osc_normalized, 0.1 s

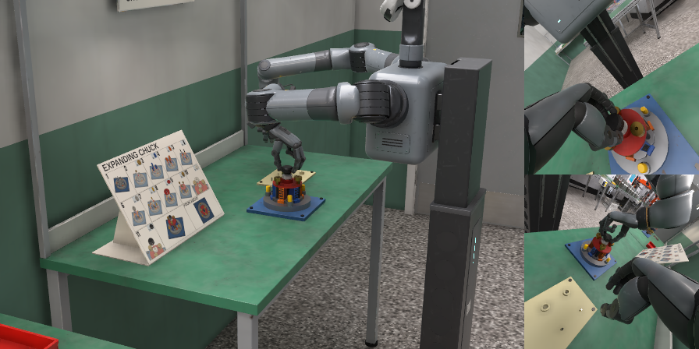R 609 -239 172, 0 0 -100, -35 94 0, 28, tips 17 25 123, 26 69 125, 6 70 124, -13 40 66. L 443 -39 137, 0 2 -100, 99 17 0, 31, tips 17 -21 124, 26 -70 125, 6 -68 125, -14 -43 57. Base. Camera -497 1934 813, 44 -84 -31, -89 -46 0

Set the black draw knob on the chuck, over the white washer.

[0.000, 0.000, 0.000, 0.000, 0.000, 0.000, 0.41, 0.000, 0.000, 0.000, 0.000, 0.000, 0.000, 0.000, 0.000, 0.000, 0.000, 0.000, 0.000, 0.000, 0.000, 0.000, 0.000, 0.000, 0.000, 0.30, 0.000, 0.000, 0.000, 0.000, -0.009, 0.001, 0.000, -0.007, 0.000, 0.000, 0.000, 0.000, 0.000, 0.000, 0.000]
